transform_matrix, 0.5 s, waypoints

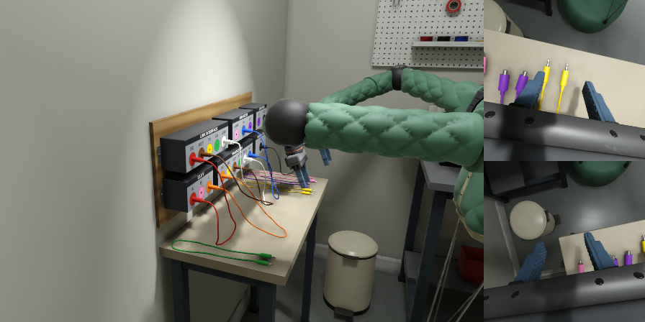R 600 -356 871, -36 0 -93, 0 100 0, 59. L 655 -166 831, -37 0 -93, 1 100 0, 59. Base. Camera 424 1116 1321, 34 -89 -30, -93 -36 1
right matrix: -0.931 -0.003 -0.365 0.600 -0.003 1.000 0.000 -0.356 0.365 0.001 -0.931 0.871; gripper: 0.059
left matrix: -0.927 0.010 -0.375 0.655 0.009 1.000 0.004 -0.166 0.375 0.000 -0.927 0.831; gripper: 0.059
base: 0.000 0.000 0.000

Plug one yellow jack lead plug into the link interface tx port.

right matrix: -0.931 -0.002 -0.365 0.602 -0.002 1.000 0.000 -0.353 0.365 0.001 -0.931 0.870
left matrix: -0.928 0.009 -0.373 0.655 0.007 1.000 0.006 -0.164 0.373 0.003 -0.928 0.830
base: 0.000 0.000 -0.001
